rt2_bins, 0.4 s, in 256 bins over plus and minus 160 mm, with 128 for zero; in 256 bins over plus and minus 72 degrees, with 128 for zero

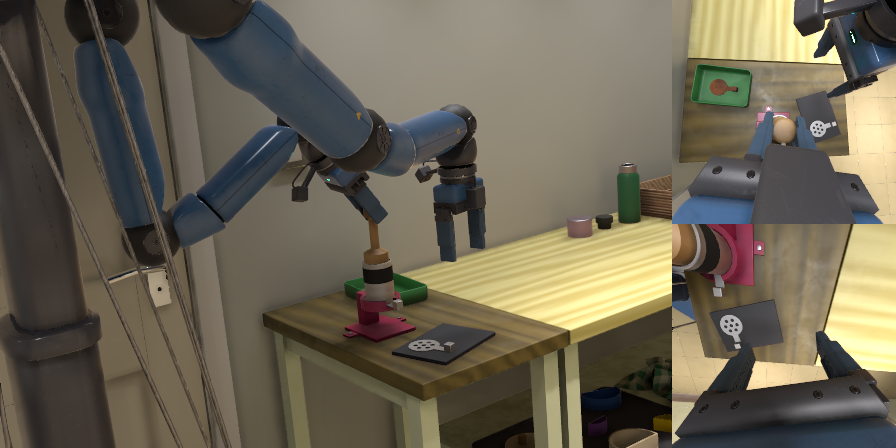R 625 57 153, 0 0 -100, 95 32 0, 86. L 505 158 229, 56 -7 -83, -12 -99 0, 30. Base. Camera -313 -1189 553, 47 86 -21, 86 -50 -10

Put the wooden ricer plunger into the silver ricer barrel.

0 128 128 128 128 128 128 23 128 128 93 128 128 128 255 128 128 128
